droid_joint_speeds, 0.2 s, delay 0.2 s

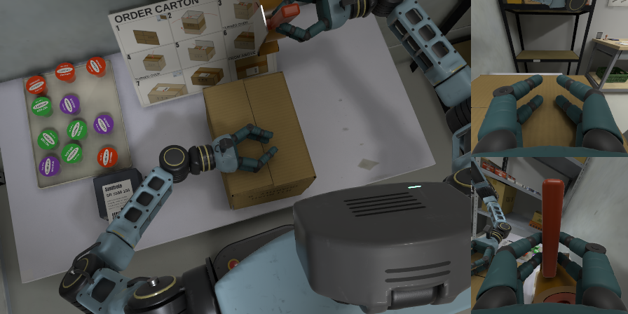R joints 35 41 -31 81 137 -69 -18, 534 -121 459, 8 100 0, 91 -8 41, 15, tips 18 -14 130, 19 17 130, -19 15 131, -19 -16 131. L joints 20 37 -60 93 129 -45 -13, 350 -38 250, -8 -98 -17, -100 8 0, 20, tips 19 18 131, 19 -18 131, -19 -18 131, -19 18 131. Torso joints 868. Base. Camera 96 128 1250, 24 -8 -97, -33 -94 0

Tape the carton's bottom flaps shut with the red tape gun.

[0.17, -0.15, -0.18, -0.15, -0.01, 0.09, 0.25, 1.00, 0.000, 0.000, 0.000, 0.000, 0.000, 0.000, 0.000, 0.000, 0.000, 0.000, 0.000, 0.000, 0.00, 0.01, -0.01, 0.02, -0.01, 0.02, 0.01, 0.82, 0.000, 0.000, 0.000, 0.000, 0.000, 0.000, 0.000, -0.003, 0.007, 0.000, 0.000, 0.000, -0.002, 0.000, 0.000, 0.00]
